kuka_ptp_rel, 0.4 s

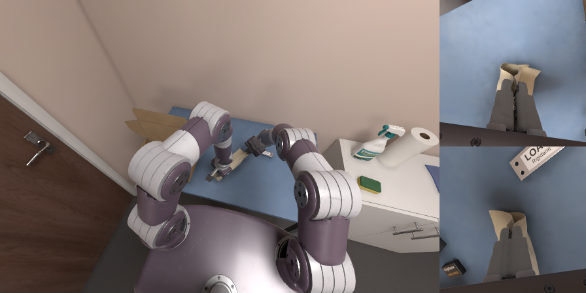R joints -15 46 49 51 36 20 -162, 549 -14 878, 23 27 -93, -54 -76 -36, 2. L joints -19 27 55 88 -51 11 35, 378 112 878, 9 12 -99, 57 81 15, 7. Torso joints 807. Base. Camera 13 18 1672, 55 14 -82, 24 -97 0

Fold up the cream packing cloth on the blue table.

R: PTP_REL {A1 2.36, A2 -1.98, A3 7.46, A4 -2.60, A5 6.08, A6 -1.41, A7 -8.54}
R: GRIP(3.2)
L: PTP_REL {A1 -8.84, A2 -3.81, A3 14.34, A4 -11.82, A5 -6.20, A6 5.52, A7 14.36}
L: GRIP(5.0)
